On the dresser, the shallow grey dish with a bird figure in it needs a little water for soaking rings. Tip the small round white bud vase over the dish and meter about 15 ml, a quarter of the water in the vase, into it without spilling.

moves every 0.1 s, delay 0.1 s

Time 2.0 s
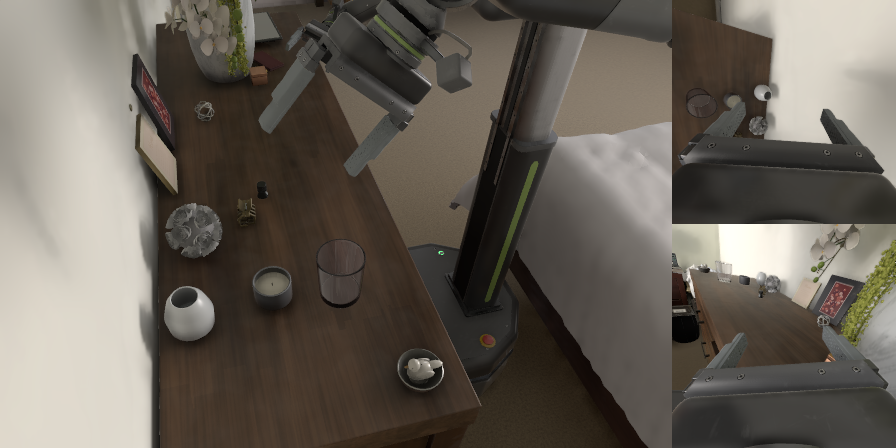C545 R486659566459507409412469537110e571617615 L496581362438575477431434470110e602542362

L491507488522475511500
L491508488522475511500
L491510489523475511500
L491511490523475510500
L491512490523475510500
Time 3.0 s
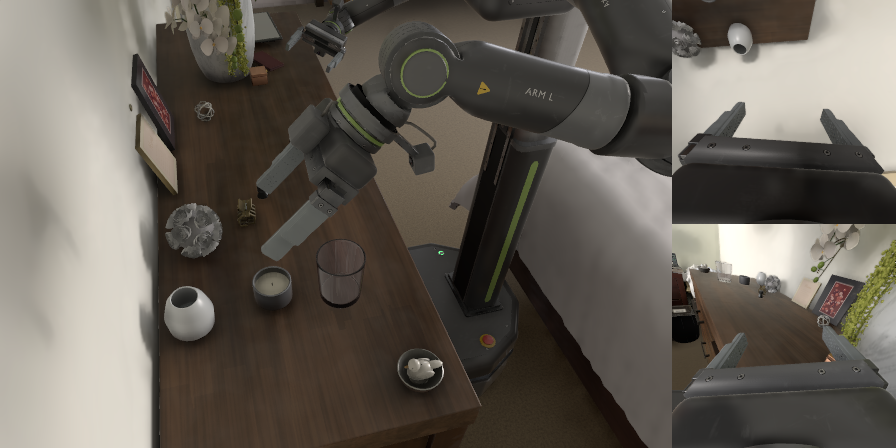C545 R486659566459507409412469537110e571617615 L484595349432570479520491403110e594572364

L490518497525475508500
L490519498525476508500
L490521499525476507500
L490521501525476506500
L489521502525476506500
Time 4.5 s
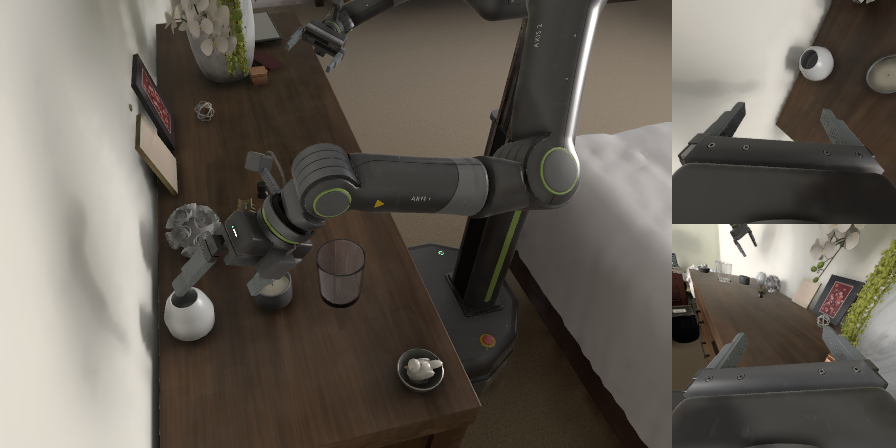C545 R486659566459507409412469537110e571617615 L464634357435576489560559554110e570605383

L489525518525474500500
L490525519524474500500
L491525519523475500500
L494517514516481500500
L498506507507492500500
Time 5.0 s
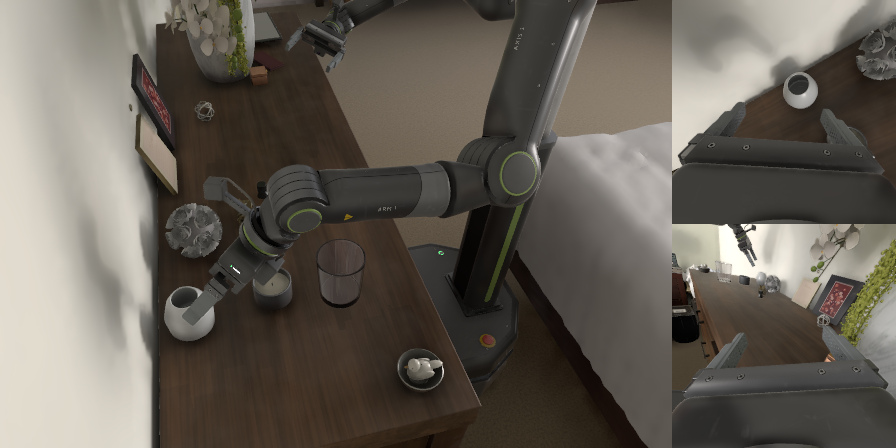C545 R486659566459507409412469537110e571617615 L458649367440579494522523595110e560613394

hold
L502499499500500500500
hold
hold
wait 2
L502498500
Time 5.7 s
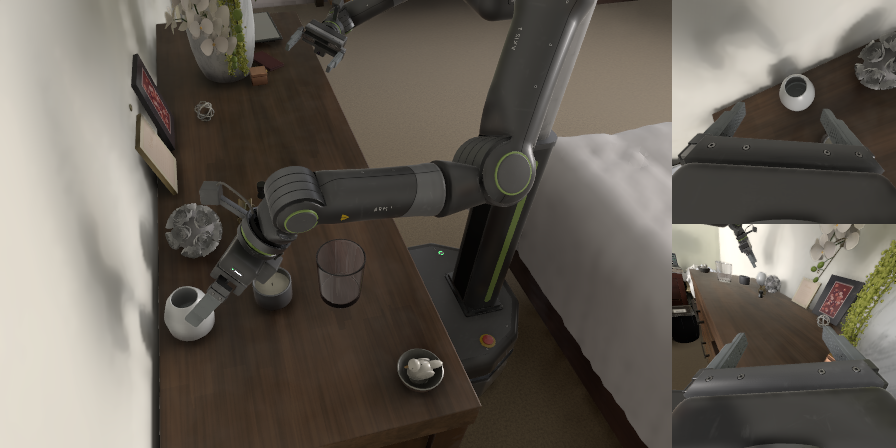C545 R486659566459507409412469537110e571617615 L458649367440580495520522595110e560613394

hold
hold
hold
L497508507507492499500
L494516513513484498500
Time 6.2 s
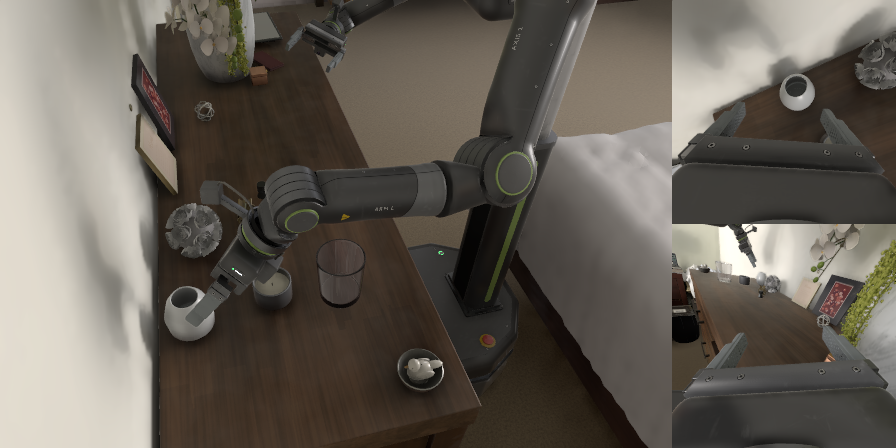C545 R486659566459507409412469537110e571617615 L458650368440580495516518597110e559613395

L494516514513484499500
L496511511510488499500
L499506507507492499500
L501503503504495500500
L501502502502497500500
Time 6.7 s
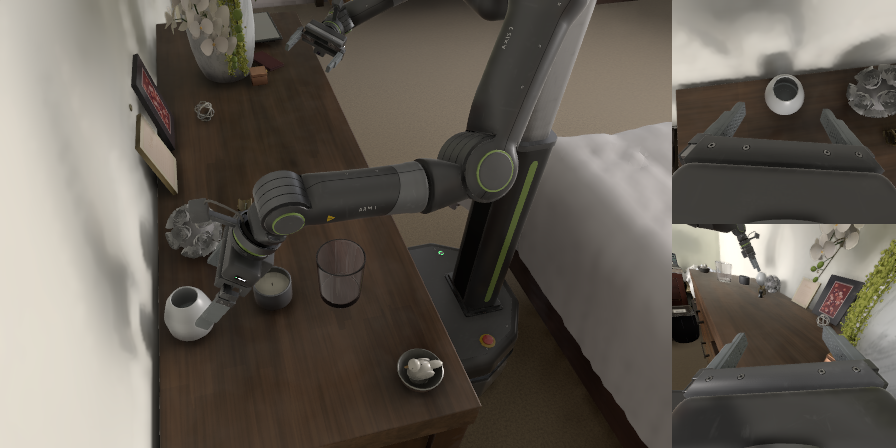C545 R486659566459507409412469537110e571617615 L455656373443582497496501600110e556615399

L501500501
hold
L501499500
L501500500500500500486
L499503500
L496507500
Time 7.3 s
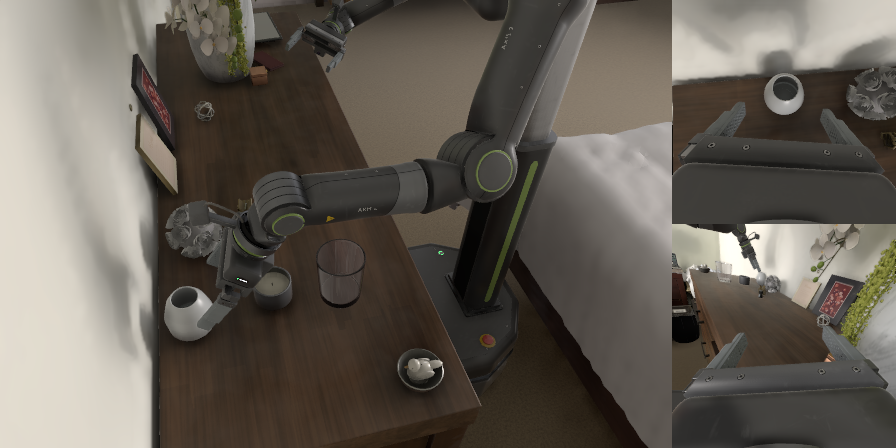C545 R486659566459507409412469537110e571617615 L455657373443582497494500600110e556615399

L491515500
L487522499500501501500
L484524499
L484524499
L487520500
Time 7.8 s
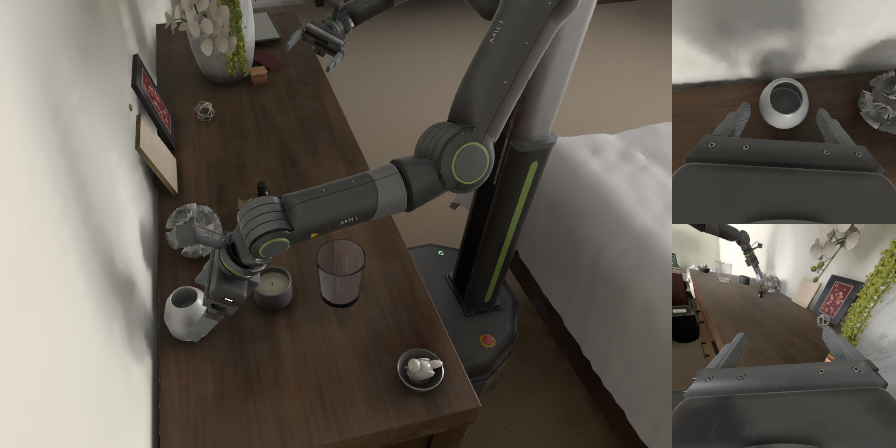C545 R486659566459507409412469537110e571617615 L448668373443582498495500600096e548613403

L491515500
L495509499
L497505500
hold
hold
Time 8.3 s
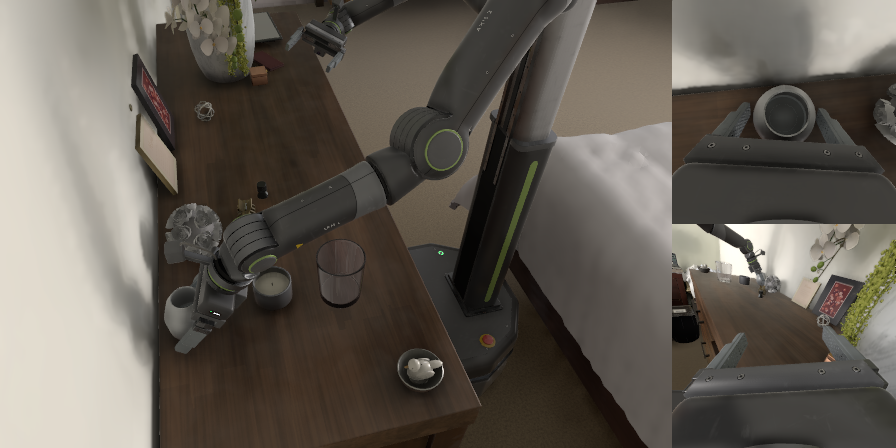C545 R486659566459507409412469537110e571617615 L443675372443582497495500600096e538609405

hold
L502499500500500500460
L501499500500500500460
L501499500500500500460
hold
L502499500500500500460
L502499500500500500460
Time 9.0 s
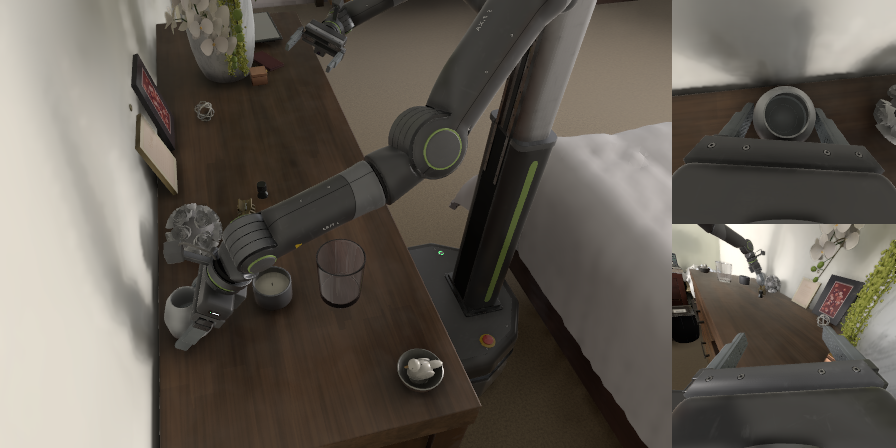C545 R486659566459507409412469537110e571617615 L443675372443582497495500600077e538609405

L502499500500500500490
L502499500500500500490
L501499501500500500490
L501499501
hold
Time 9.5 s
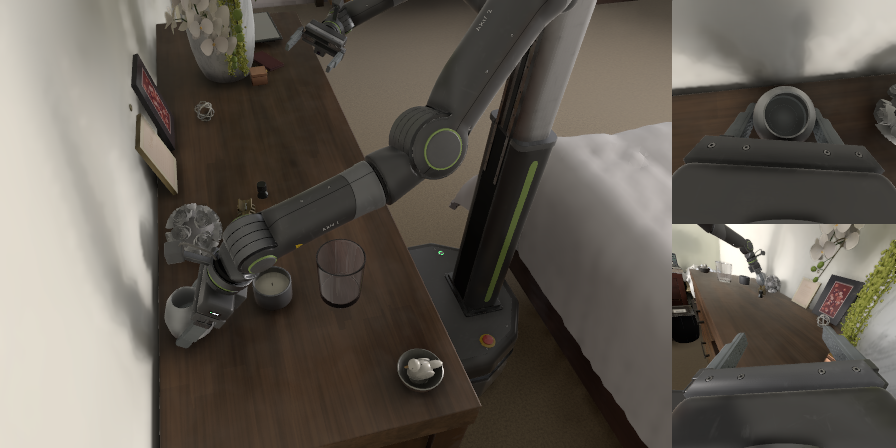C545 R486659566459507409412469537110e571617615 L443675372443582497495500600075e538609405

hold
hold
L503495499
L505491498
L511486495500502501500
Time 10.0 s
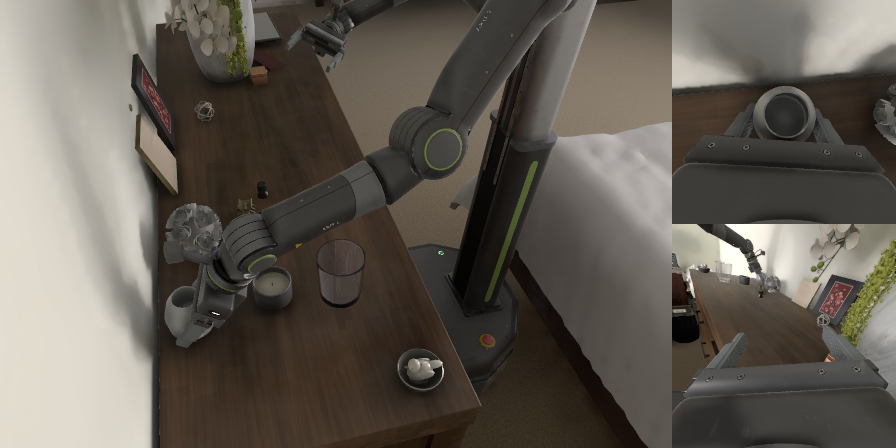C545 R486659566459507409412469537110e571617615 L444674372443582497495500600075e538609405

L519483491500505501500
L529482486500508500500
L536483483500509500500
L541487481499510500500
L543490479499510499500
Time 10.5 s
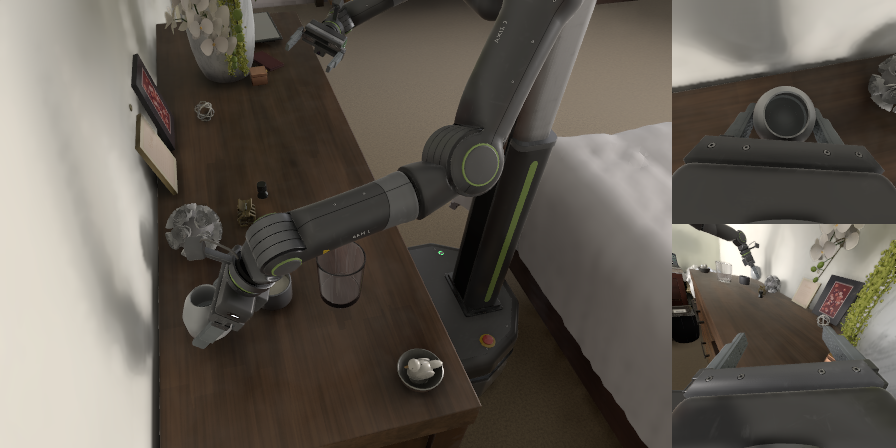C545 R486659566459507409412469537110e572617615 L455666366443582503505500600075e552612397

L544492479498510496500
L545494479496510495500
L545496479494509494500
L546497478493509492500
L546497478491509491500
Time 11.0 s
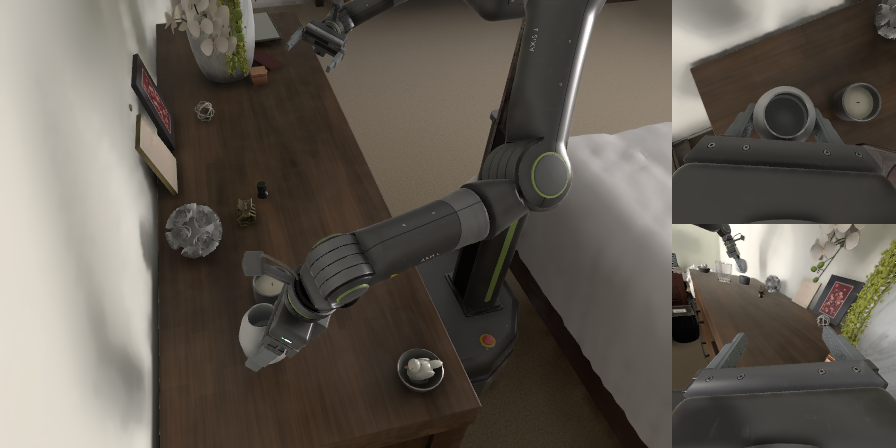C545 R486659566459507409412469537110e571617615 L479663355450586508524505597075e571608386

L546498478490509491500
L547499478489510491500
L546499479488510491500
L543500480487509491500
L541500481486508491500
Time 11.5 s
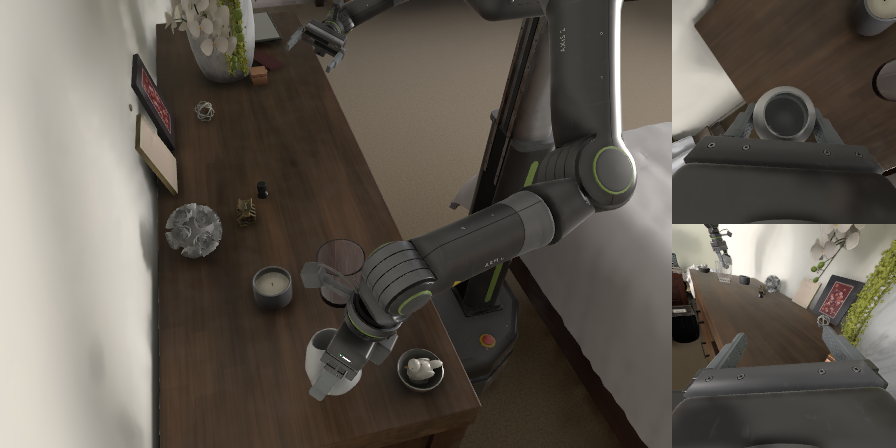C545 R486659566459507409412469537110e571617615 L507662341468595496545519587075e590602379

L539501483486508491500
L536501484486508491500
L533501486485508492500
L531502488485508493500
L529503490485507493500
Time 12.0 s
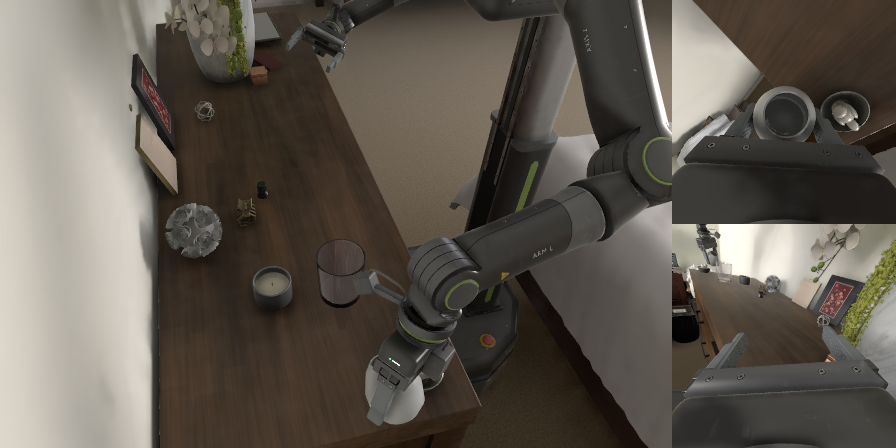C545 R486659566459507409412469537110e571617615 L526664331481594473562533571075e603599378

L526502491484507493500
L521503494484507494500
L517504497485506495500
L513503500486506496500
L509502502488505496500
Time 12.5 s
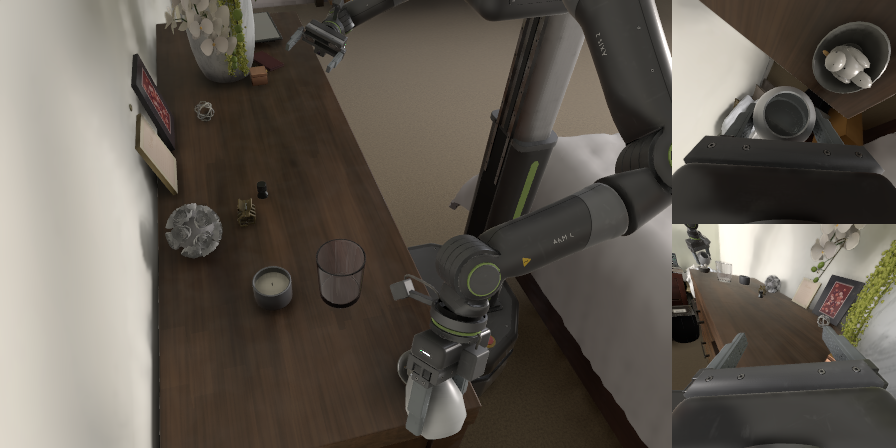C545 R486659566459507409412469537110e571618615 L538666327486585449574543551075e612602383

L505503503490504497500
L502503504492503498500
L500501504495502499500
L500500503497501499500
hold
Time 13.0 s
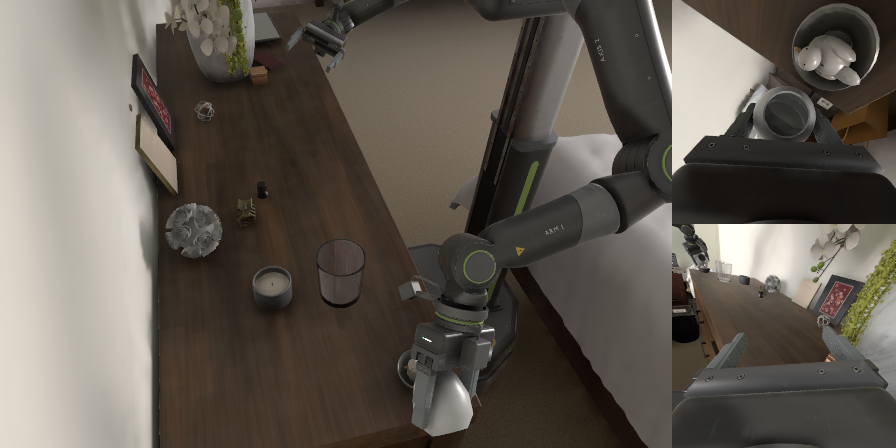C545 R486659566459507409412469537110e571618615 L540668329486577438579546540075e613607388

hold
hold
hold
hold
hold
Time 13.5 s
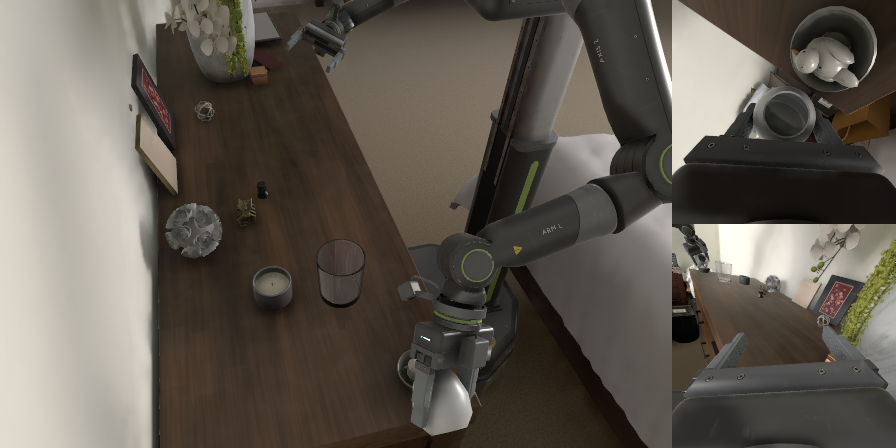C545 R486659566459507409412469537110e571618615 L540668329486577437579546539075e613607388

hold
hold
L501499501498500500500
L501500501496500499500
L502501501495500498500
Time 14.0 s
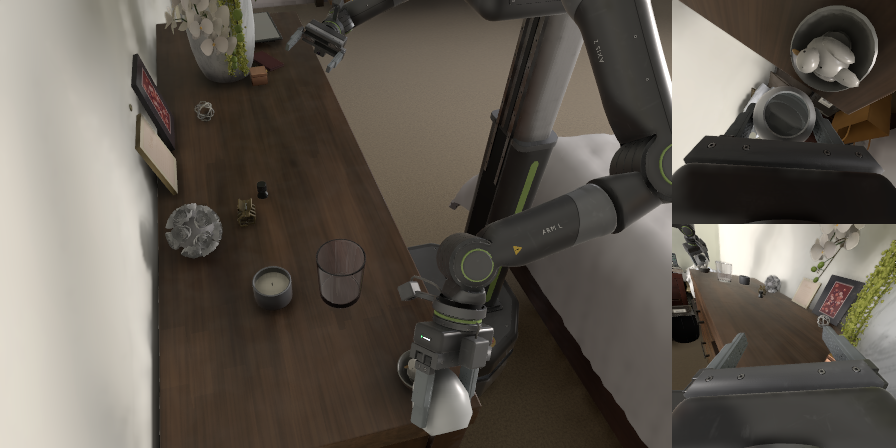C545 R486659566459507409412469537110e571618615 L540668329486576437579547539075e613607389

L502502501494500498500
L501501501493500499500
L501500501493500499500
L501499500494500499500
L501499501496500499500
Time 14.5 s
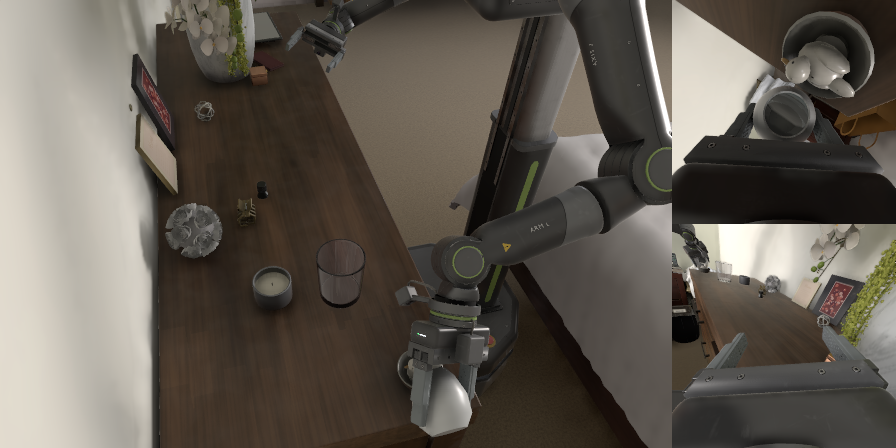C545 R486659566459507409412469537110e571618615 L540669329488569428581548533075e612612393

L501498501497500499500
hold
hold
L501499500499500500500
hold
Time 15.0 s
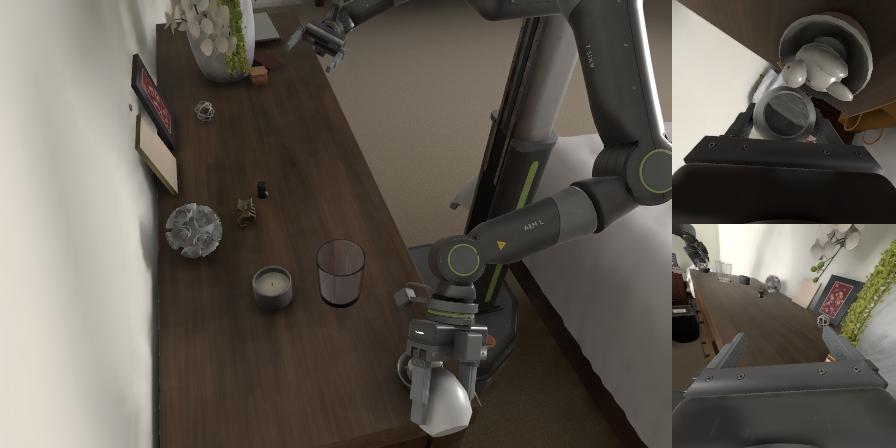C545 R486659566459507409412469537110e571618615 L540669329489566425582549531075e612614395

L501498501
hold
L501499501499500500500
L501499501
hold
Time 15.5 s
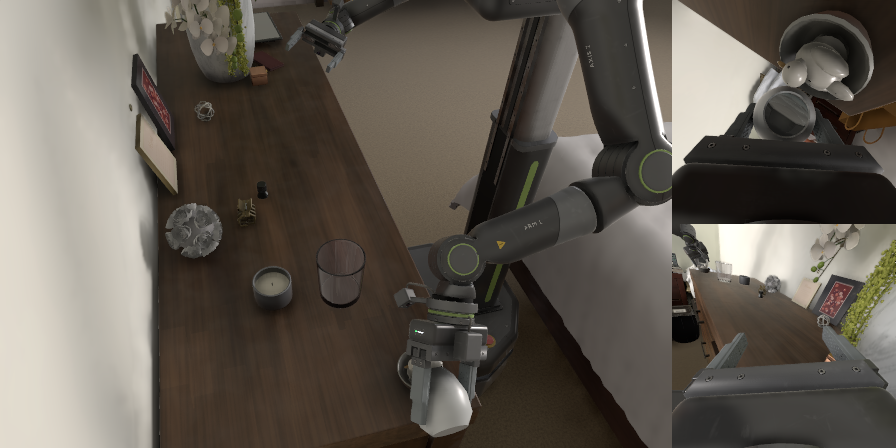C545 R486659566459507409412469537110e571618615 L540669329489565424582549530075e612614395

hold
L501498500499500500500
hold
L501499501
L501499501499500499500
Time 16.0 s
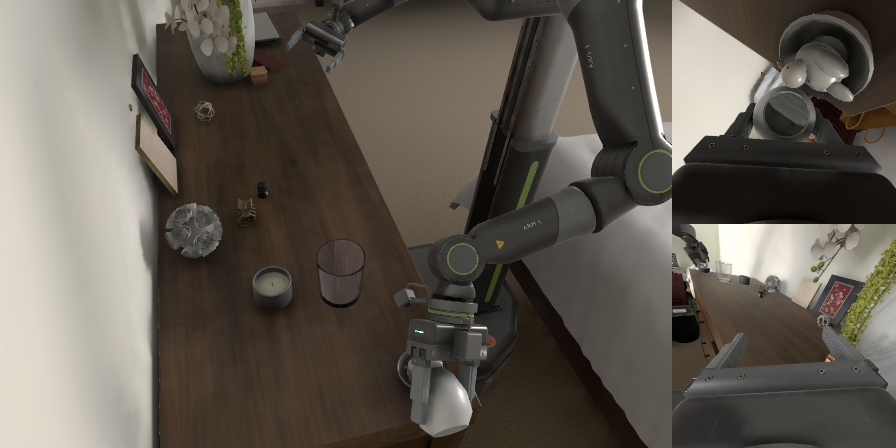C545 R486659566459507409412469537110e571618615 L540669328489564424582549530075e612614396

hold
hold
hold
L501498501499500500500
hold
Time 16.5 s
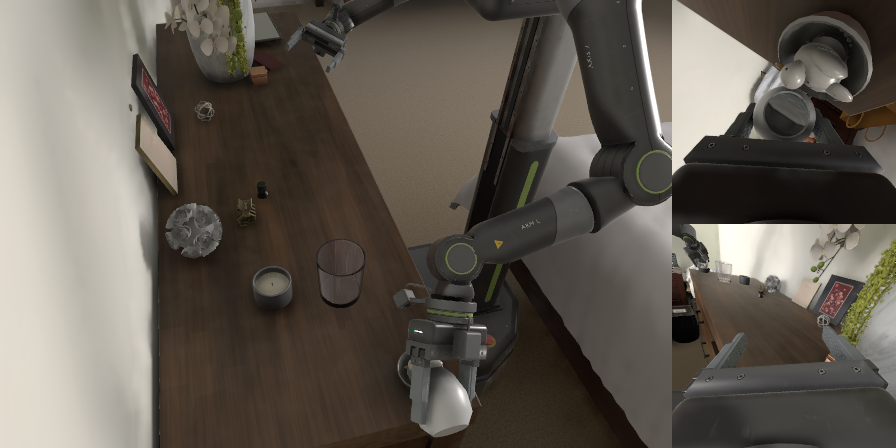C545 R486659566459507409412469537110e571618615 L540669328490563423582549530075e611615396

hold
L501499501499500500500
hold
hold
hold
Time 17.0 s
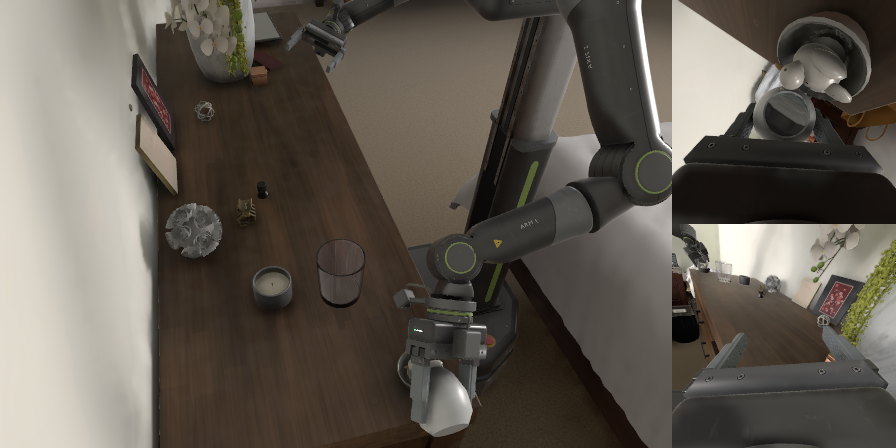C545 R486659566459507409412469537110e571618615 L540669329490562422582549529075e611615396

L500498501499500500500
L500498500
L500498500499500500500
L501498501498500500500
hold
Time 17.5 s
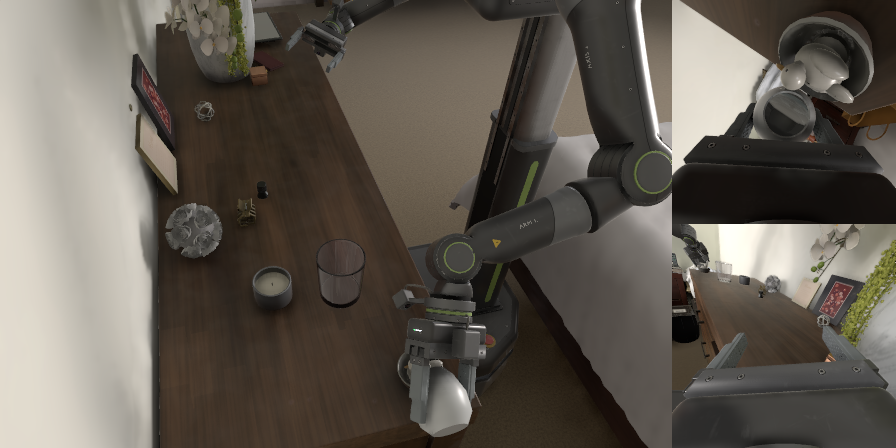C545 R486659566459507409412469537110e571618615 L540668328490561421582549528075e611616397

hold
L501499500499500500500
hold
L500498501499500499500
hold
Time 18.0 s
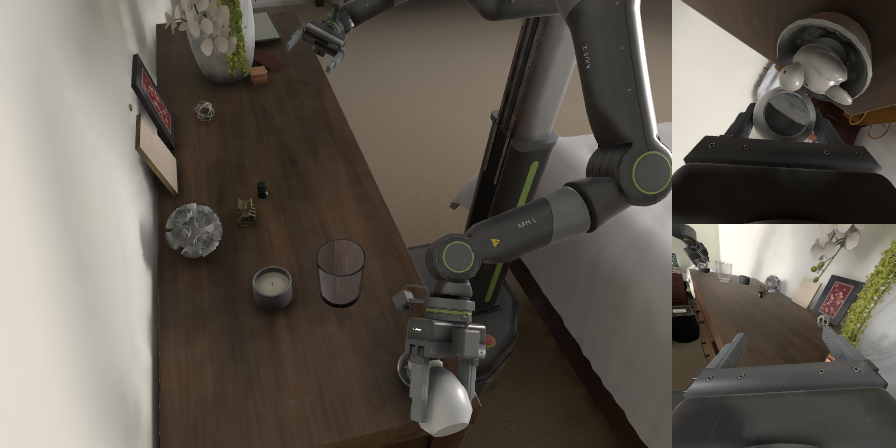C545 R486659566459507409412469537110e571618615 L540668328490560420582550527075e611616397

L501498501498500500500
hold
L501499501499500500500
L501498501499500500500
hold
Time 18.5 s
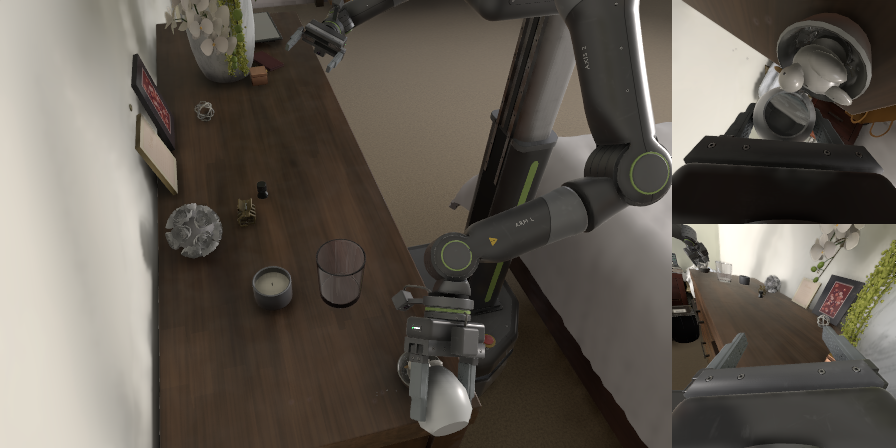C545 R486659566459507409412469537110e571618615 L540668329491558419583550526075e611617398

L501499501499500500500
hold
L501498500499500500500
hold
L501499501498500500500
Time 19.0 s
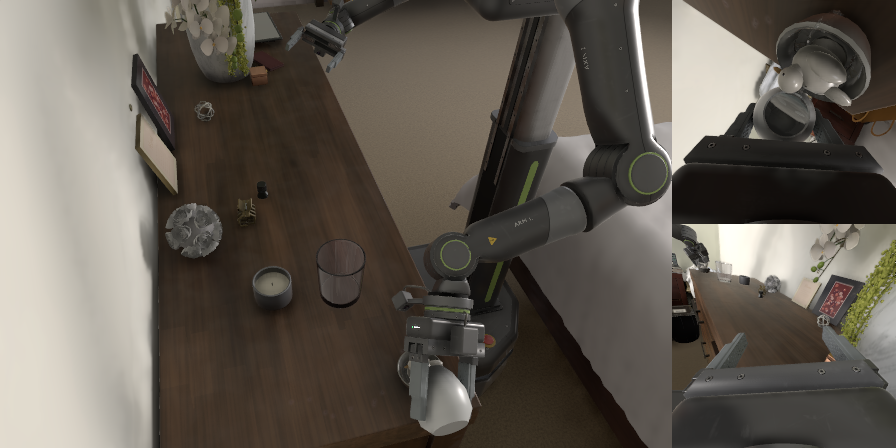C545 R486659566459507409412469537110e571618615 L540668329491557418583550525075e611617399

L501499501
L500498501499500499500
L500498501499500499500
hold
L501499500499500500500
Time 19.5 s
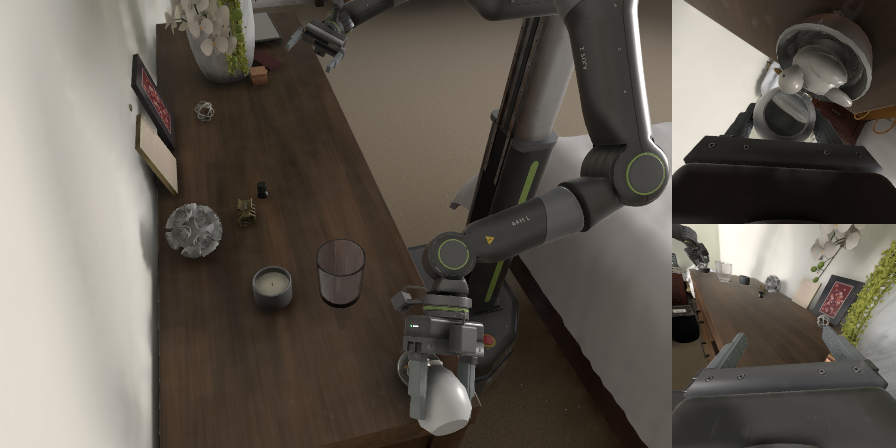C545 R486659566459507409412469537110e571618615 L540667329492555417583549524075e610618399

hold
L501499501502500501500
L501501501505500502500
L501502500509500502500
L501503500511500503500
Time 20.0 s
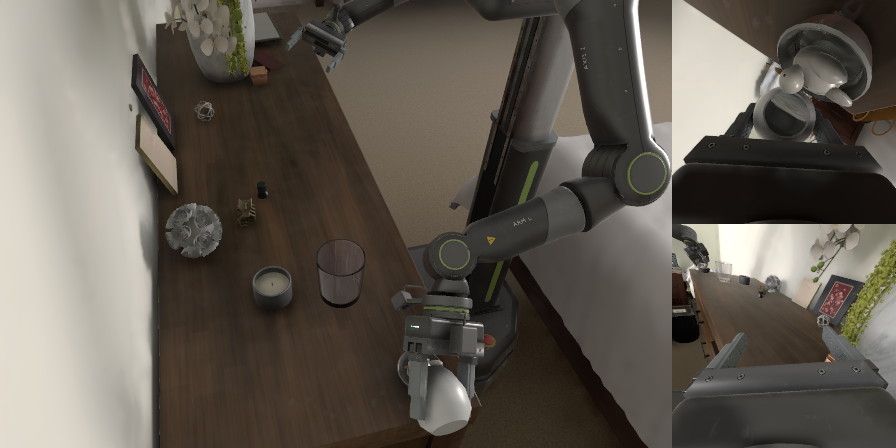C545 R486659566459507409412469537110e571618615 L540668329491559419583550527075e611616397

L501501501512500503500
L501499501513500503500
L501495501512500503500
L501492502510500503500
L501494502506500502500
